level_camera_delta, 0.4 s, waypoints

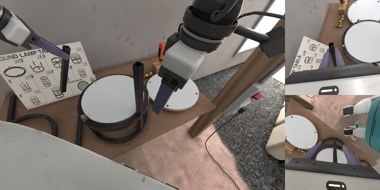R 68 239 192, -12 99 10, -60 1 -80, 90. L -318 227 403, 24 84 48, 73 17 -66, 19. Base. Head 20 50. Camera 1160, 0 77 64, 100 0 0

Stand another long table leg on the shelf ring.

R500501500 L558397496528496454481
